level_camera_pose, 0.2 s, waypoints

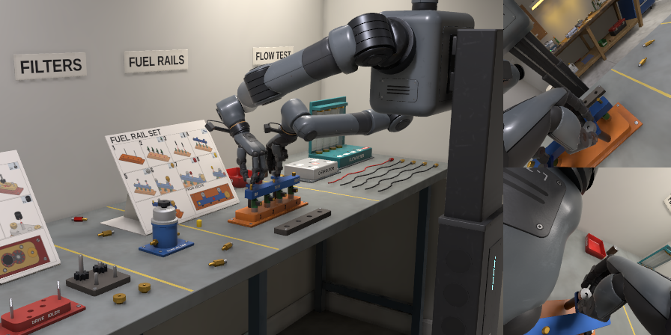R 75 422 1900, -1 100 0, -35 0 94, 18, tips 16 29 123, 25 64 124, 6 63 124, -13 42 57. L -2 421 1797, 0 100 1, -73 0 68, 18, tips 17 -28 124, 25 -63 125, 6 -63 125, -13 -42 57. Base. Camera 544, 0 21 98, 100 0 0
R519605725499600500465500594018t500500500i500500500m500500500r500500500 L499605699500600501427500568018t500500500i500500500m500500500r500500500 B500500500

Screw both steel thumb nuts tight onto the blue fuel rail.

R519605725500600501480499598016 L499605699501600500439500579005
